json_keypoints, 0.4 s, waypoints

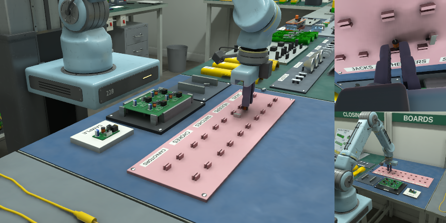R 575 0 26, -1 0 -100, 5 -100 0, 12. Base. Camera 840 -764 319, -50 78 -38, 84 54 0
{"arm": {"points": [575.2, 0.3, 146.4, 573.9, 16.5, 26.4, 575.3, -15.8, 26.4]}, "base": [0.0, 0.0, 0.000]}

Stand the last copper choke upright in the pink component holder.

{"arm": {"points": [574.2, -1.2, 134.4, 573.9, 15.0, 14.4, 575.4, -17.4, 14.4]}}
